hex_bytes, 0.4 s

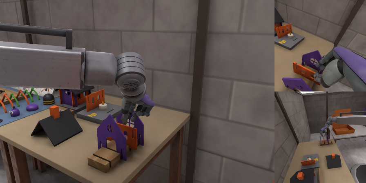R -29 288 619, -30 93 20, 54 0 84, 15, tips 15 32 122, 24 62 123, 6 63 123, -8 31 78, -18 32 71. Base. Camera 1192, 0 31 95, 100 1 0

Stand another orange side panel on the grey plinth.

80580D81F800800800D49800800800800800800800800800800800800800800800800800800
